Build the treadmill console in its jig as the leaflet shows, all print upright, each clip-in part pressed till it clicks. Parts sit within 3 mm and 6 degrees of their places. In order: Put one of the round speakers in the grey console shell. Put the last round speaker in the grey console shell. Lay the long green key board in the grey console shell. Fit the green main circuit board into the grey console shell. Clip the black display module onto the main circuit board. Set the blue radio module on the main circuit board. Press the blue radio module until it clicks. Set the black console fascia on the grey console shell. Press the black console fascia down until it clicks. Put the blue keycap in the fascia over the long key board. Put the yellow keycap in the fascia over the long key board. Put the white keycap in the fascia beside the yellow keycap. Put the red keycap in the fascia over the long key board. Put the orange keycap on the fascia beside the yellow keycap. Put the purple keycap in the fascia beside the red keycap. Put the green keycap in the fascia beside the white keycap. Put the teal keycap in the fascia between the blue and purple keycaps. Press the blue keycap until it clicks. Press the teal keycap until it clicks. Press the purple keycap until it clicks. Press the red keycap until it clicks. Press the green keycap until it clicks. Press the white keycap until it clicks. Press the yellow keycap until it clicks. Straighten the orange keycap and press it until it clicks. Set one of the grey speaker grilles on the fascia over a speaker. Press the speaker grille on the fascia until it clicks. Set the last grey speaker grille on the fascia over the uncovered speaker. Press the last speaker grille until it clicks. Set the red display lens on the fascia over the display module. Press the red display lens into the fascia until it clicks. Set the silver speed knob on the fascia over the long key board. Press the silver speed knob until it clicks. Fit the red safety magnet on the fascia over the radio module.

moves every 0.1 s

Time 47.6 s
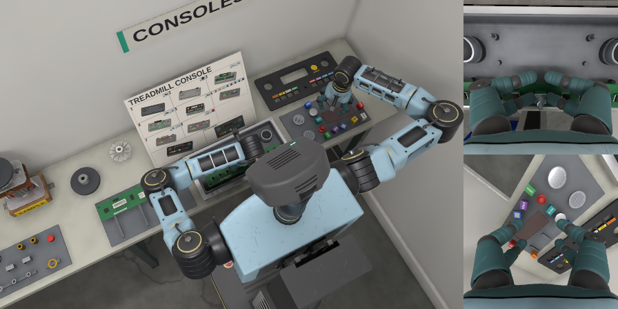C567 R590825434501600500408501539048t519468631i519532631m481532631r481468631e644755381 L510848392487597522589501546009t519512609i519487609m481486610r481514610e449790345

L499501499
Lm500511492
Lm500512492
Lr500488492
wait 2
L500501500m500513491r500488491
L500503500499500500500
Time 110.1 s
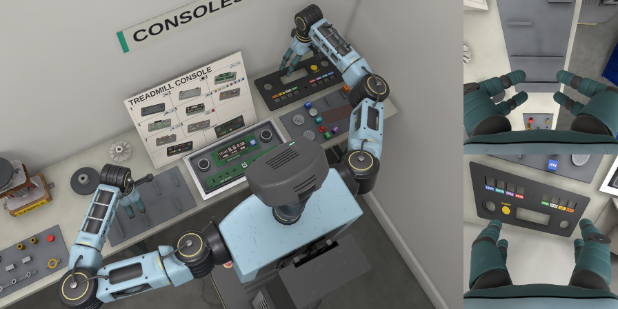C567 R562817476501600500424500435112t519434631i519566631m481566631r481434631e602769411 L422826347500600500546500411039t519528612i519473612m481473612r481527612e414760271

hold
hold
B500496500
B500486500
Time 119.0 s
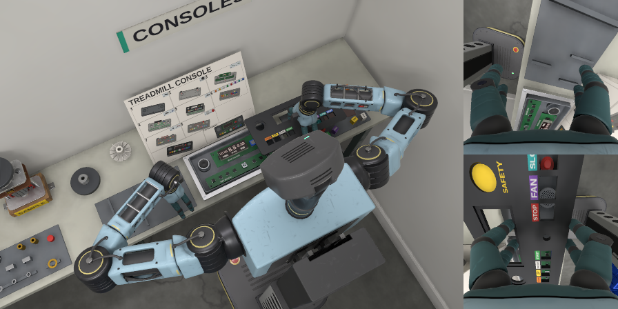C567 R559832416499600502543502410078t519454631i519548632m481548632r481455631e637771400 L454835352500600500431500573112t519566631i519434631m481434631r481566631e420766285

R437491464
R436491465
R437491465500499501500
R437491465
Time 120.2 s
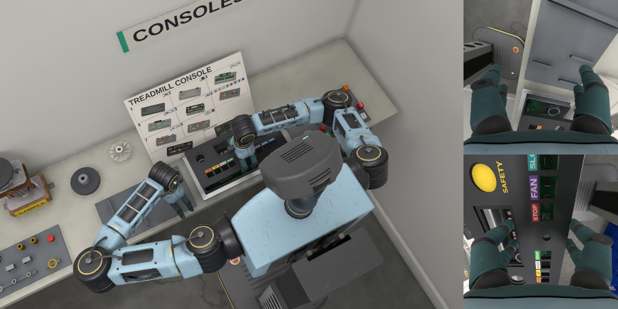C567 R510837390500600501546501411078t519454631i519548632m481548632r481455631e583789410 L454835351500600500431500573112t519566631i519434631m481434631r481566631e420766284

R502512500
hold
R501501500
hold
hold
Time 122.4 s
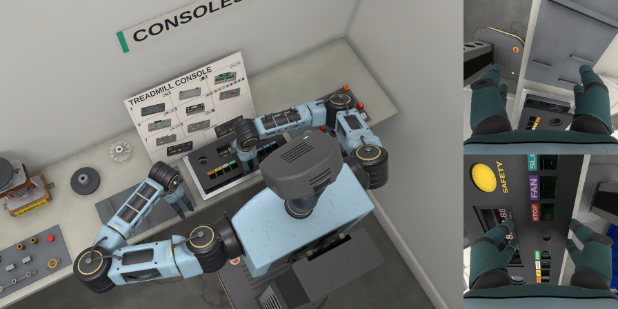C567 R512843390499600502546502411078t519454631i519548632m481548632r481455631e586791409 L454835351500600500431500573112t519566631i519434631m481434631r481566631e420766284

R501510499
R501507500
hold
hold
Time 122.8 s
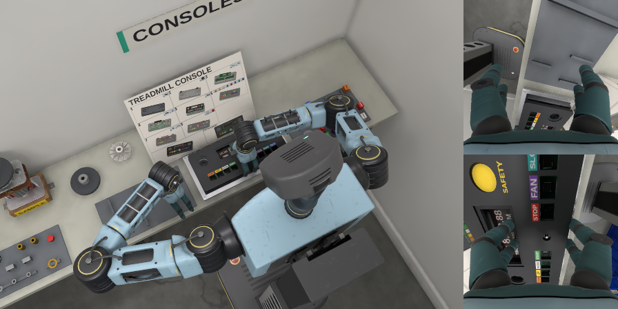C567 R512846390500600502546502411078t519454631i519548632m481548632r481455631e586792409 L454835351500600500431500573112t519566631i519434631m481434631r481566631e420766284

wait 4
R501499499
R500499498
hold
hold
hold
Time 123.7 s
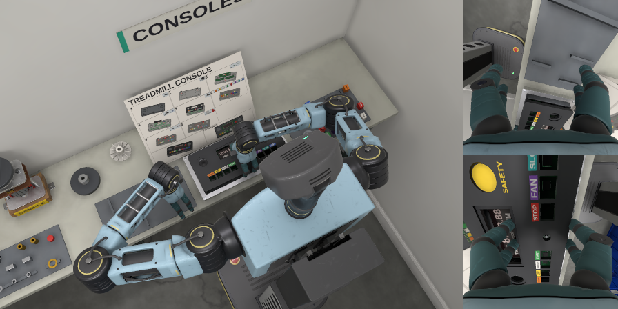C567 R512846390499600502546502411078t519454631i519548631m481548631r481454631e586792409 L454835351500600500431500573112t519566631i519434631m481434631r481566631e420766284

Rt500512500i500481499m500481499r500520499
Rt500504500i500494500m500493500r500507500
Rt500499500i500501500m500501500r500499500
Rt500496500i500503500m500503500r500497500
Rt500495500i500504500m500505500r500495500
R501499500499500500500t500492500i500507500m500507500r500492500
Rt500494500i500504500m500504500
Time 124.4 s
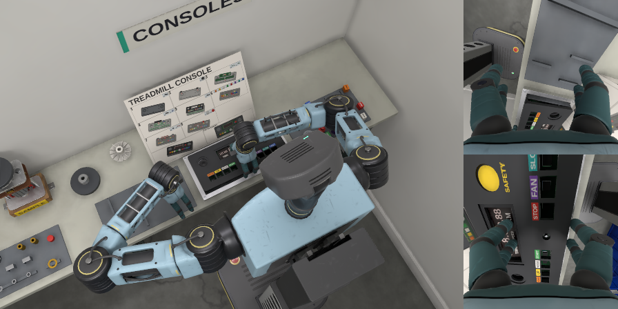C567 R512846389499600501546502411088t519449631i519552631m481553631r481450631e586792409 L454835351500600500431500573112t519566631i519434631m481434631r481566631e420766284

Rr500496500
Rt500499500
R502500499
R502499499
R501493500
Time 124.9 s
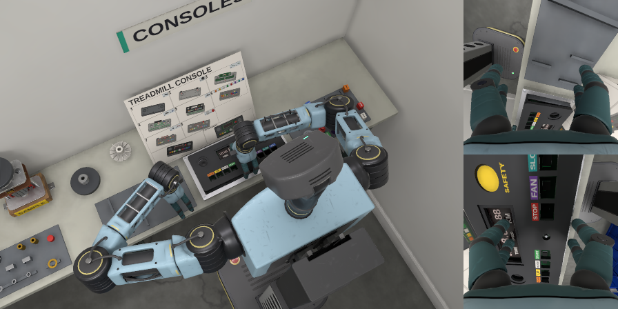C567 R512846389500600501546501411094t519445631i519555631m481555631r481446631e586792409 L454835351500600500431500573112t519566631i519434631m481434631r481566631e420766284

R500487501t500495500i500505500m500505500r500494500
R497488507
R494493513
R491499518
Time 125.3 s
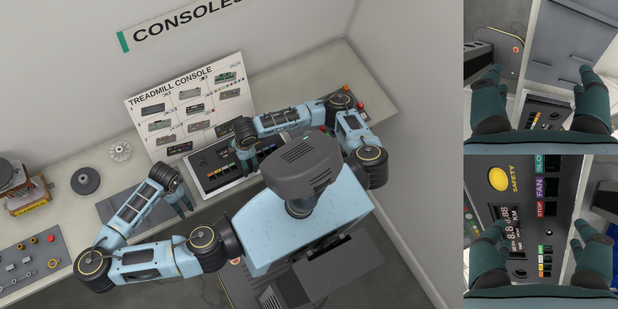C567 R511843392500600501546501411103t519440631i519559631m481559631r481440631e585791410 L454835351500600500431500573112t519566631i519434631m481434631r481566631e420766284

R491501519i500501500
R494505513
R497508507501500501500
R500511502
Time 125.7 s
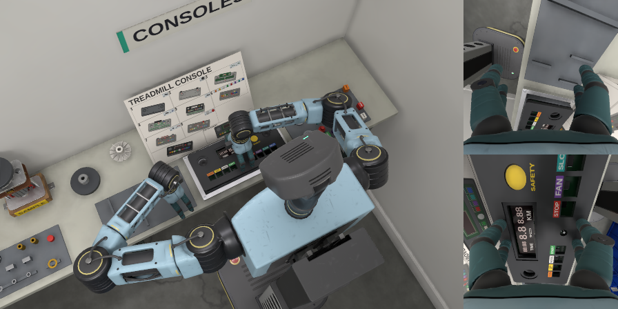C567 R508844397500600500546500411106t519440631i519562631m481562631r481440631e584790410 L454835351500600500431500573112t519566631i519434631m481434631r481566631e420766284

R501513500
R502516500i500497501m500496501
R502518500i500496501m500495501
R502518500t500499499i500495501m500494501
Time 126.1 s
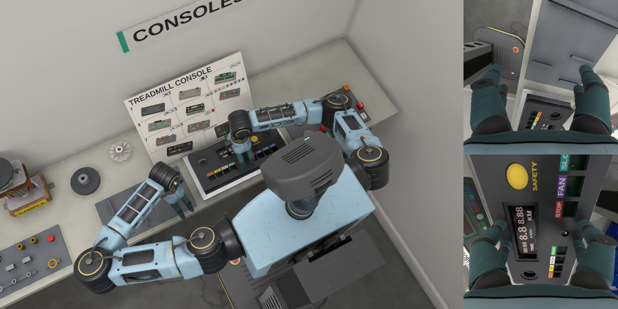C567 R508844397500600499546499411107t519441631i519564630m481564630r481441632e583790410 L454835351500600500431500573112t519566631i519434631m481434631r481566631e420766285

Ri500494502m500493502r500499499
Rt500498499i500492503m500491503
Rt500498500
Rt500498500i500491504m500490504
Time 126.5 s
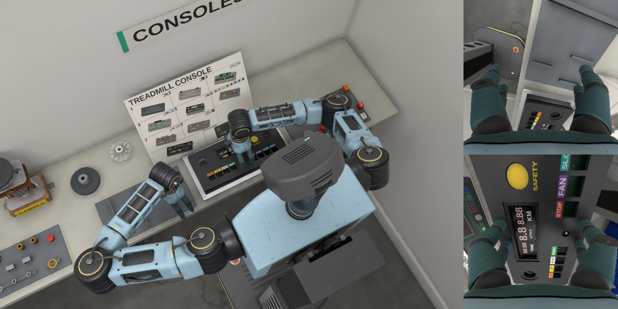C567 R508844397501600497546497411108t519441631i519564629m481564629r481441631e583790409 L454835351500600500431500573112t519566631i519434631m481434631r481566631e420766285

R502515499i500490504m500489504r500498500
R502510499t500498500i500489505m500488505
R502505500t500498500i500489504m500487504
R501504501i500489504m500487504
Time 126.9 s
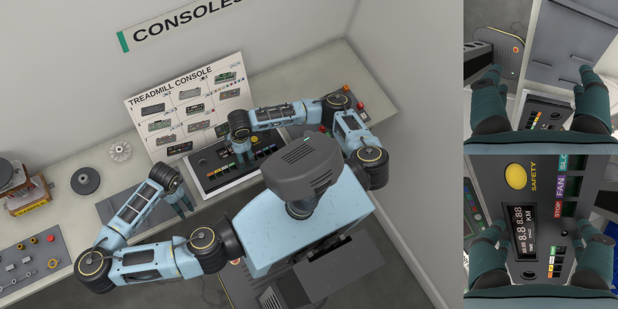C567 R508844396501600498546498411107t519439631i519562631m481562631r481439631e583790409 L454835351500600500431500573112t519566631i519434631m481434631r481566631e420766285

R501505502504499502500t500499500i500489504
R501505503m500488503
R501506503i500489503m500488503
R501506504503499502500t500501500i500493502m500492502r500503501
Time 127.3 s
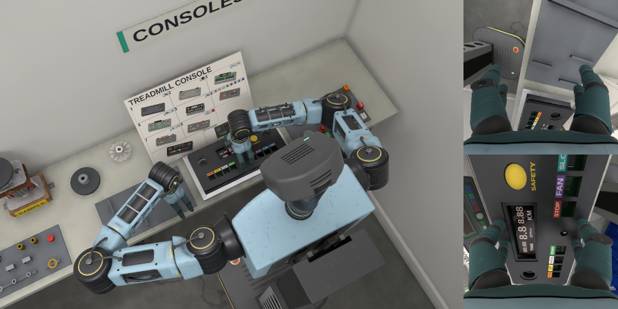C567 R508844397501600499547498412107t519439631i519562632m481561631r481439631e583790410 L454835351500600500431500573112t519566631i519434631m481434631r481566631e420766285

R500506504t500505501i500491502m500490502r500509502
Rt500510502i500485503m500484503r500516503
Rt500511502i500482503m500481503r500518503
R502501499502499501500t500497499i500504498m500506498r500495499
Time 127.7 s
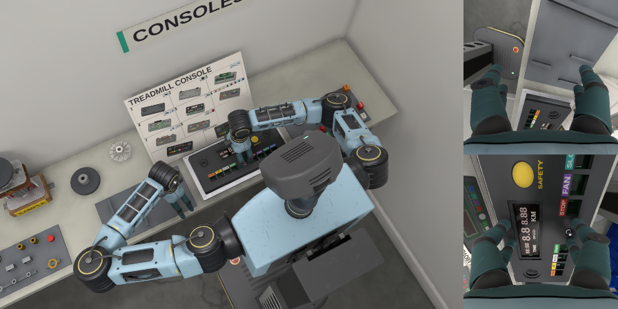C567 R507845398500600500547500412089t519448633i519553633m481551633r481451633e583790410 L454835352500600500431500573112t519566631i519434631m481434631r481566631e420766285

Rt500492498i500507497m500510497r500489497
Rt500492498i500510497m500513497r500486497
Ri500508497m500513497r500494498
Ri500502500m500511497r500499500
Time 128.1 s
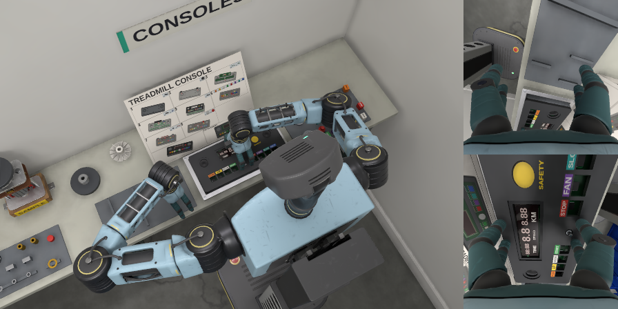C567 R507845398499600501548501412106t519440631i519561630m481561631r481439631e584790410 L454835352500600500431500573112t519566631i519434631m481434631r481566631e420766284

hold
hold
R501500500m500498501
Rm500495502
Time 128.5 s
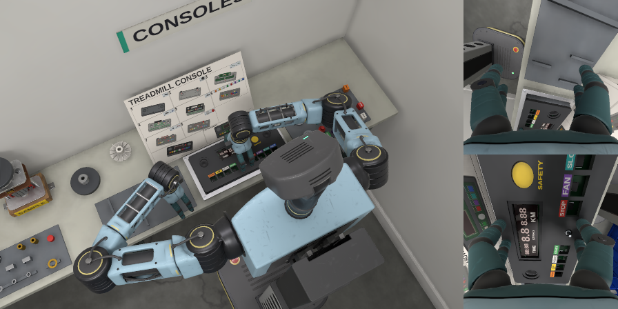C567 R508845398499600501548501412105t519440631i519561631m481565629r481440631e584790410 L454835351500600500431500573112t519566631i519434631m481434631r481566631e420766284

Ri500499500
Rm500496501
R501502500m500497501
R501506500m500497501
R501509500m500497501
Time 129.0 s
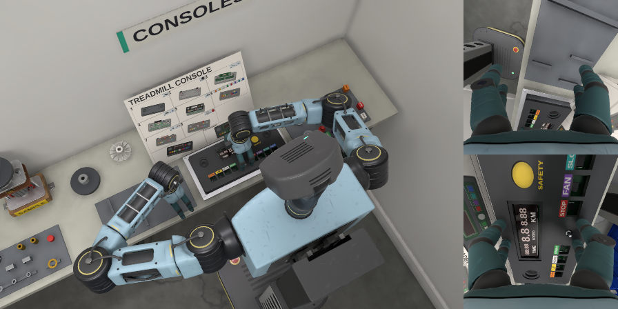C567 R508846398499600501548501412106t519440631i519561630m481562631r481440631e584790410 L454835351500600500431500573112t519566631i519434631m481434631r481566631e420766284

R501511499i500498501m500496501
R501512499
Rm500495501
R501512500i500497501
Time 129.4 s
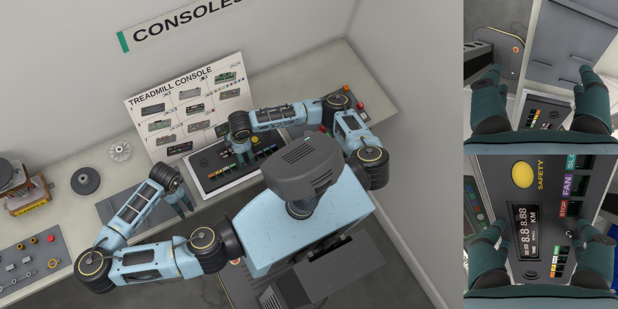C567 R508846398500600500548500412106t519439631i519561630m481562630r481439631e583790409 L454835351500600500431500573112t519566631i519434631m481434631r481566631e420766285

Rt500501501i500497502
Rm500495502
Rm500494502
R502512499i500496502
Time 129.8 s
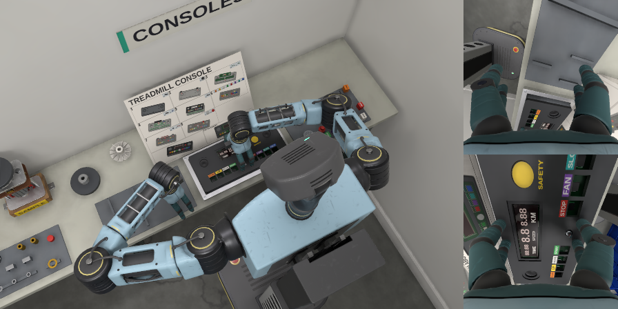C567 R507846398500600500548500412106t519440631i519561631m481562630r481439631e583790409 L454835351500600500431500573112t519566631i519434631m481434631r481566631e420766285

R502513499r500501501
Rm500493502
hold
R501514500m500493502
Rr500502500
Ri500496501m500493502
Ri500496502r500503501
R501506500t500502501i500495502m500492503 L494498501
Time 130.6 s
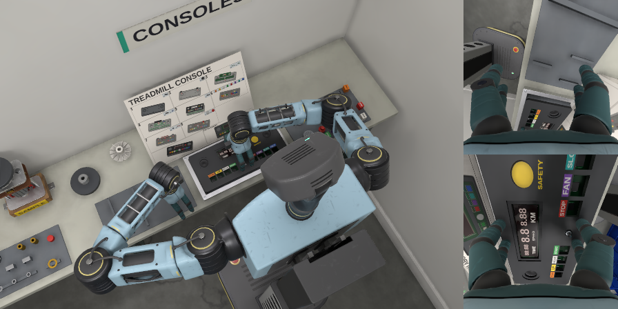C567 R508846398500600500548500412106t519439631i519561631m481561631r481439631e583790409 L454835351500600500431500573112t519566631i519434631m481434631r481566631e420766285

R501493500 L484494501
R503477501501502501500 L470488500
R506460503501504501500e504482509 L460483498
R519456511502511498500t500500499i500501499m500501499r500500499 L456481496
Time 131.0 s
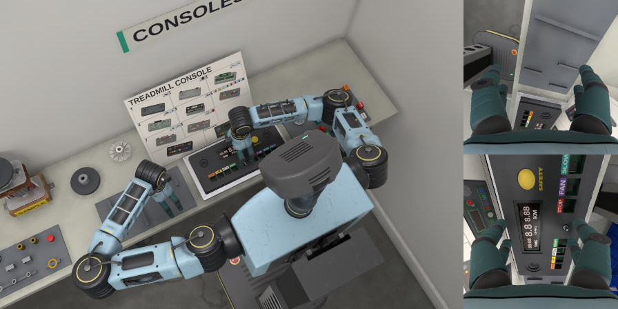C567 R508838399500600501546501411100t519441632i519557633m481554633r481441632e584788411 L443831351500600500431500573112t519566631i519434631m481434631r481566631e420763280

R538467525503523495500t500499499i500503498m500505498r500499499 L459483496
R554482538502534492500 L466487498
R565492546501541490500 L475490500
R569497550500544488500t500512500i500489500m500490499r500512500e547487502 L484493500
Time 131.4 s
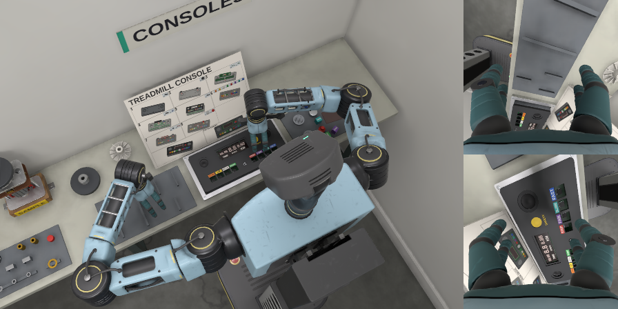C567 R526831411509600501508500400103t519440631i519559631m481559632r481441631e596783413 L431826351500600500431500573112t519566631i519434631m481434631r481566631e422760276

R570498550499545488500i500487500e545485500 L492496499
R570497550498545488500t500512500i500488500m500489500r500512500
R570497550496545488500t500511500i500488500m500489500r500512500
R570498550495544489500t500512500i500488500m500488500r500512500
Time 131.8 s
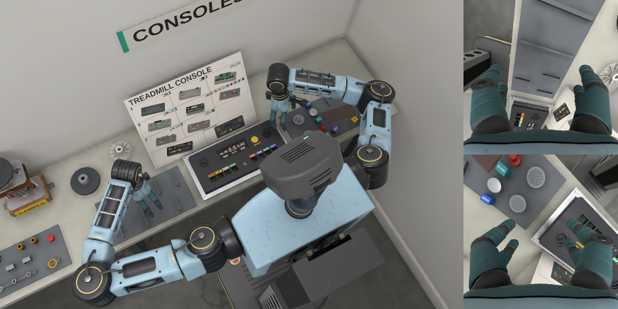C567 R548830426520598492462500408077t519454631i519547631m481547631r481453631e611778413 L430826351500600500431500573112t519566631i519434631m481434631r481566631e422760275

R569499550494543490500t500512500i500488500m500489500r500512500
R564502546494540492500t500512500i500488500m500489500r500512500
R556507539494535493500t500512500i500488500m500489500r500512500
R542516529495527495500t500511500i500488500m500488500r500512500
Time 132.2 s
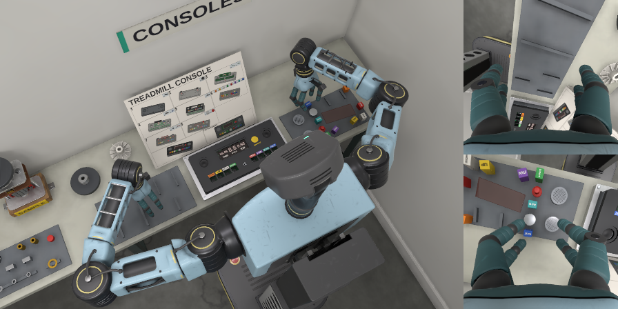C567 R572831443520594472420499440045t519471631i519531631m481533631r481469631e619776410 L430826351500600500431500573112t519566631i519434631m481434631r481566631e422760275

R526526518497516497500t500505500i500495500m500489500r500505500
R513530509499508498500t500504500i500495500m500494500r500505500
R505527502t500503499i500496499m500496499r500504499
R502517500t500510497i500485496m500487496r500515496
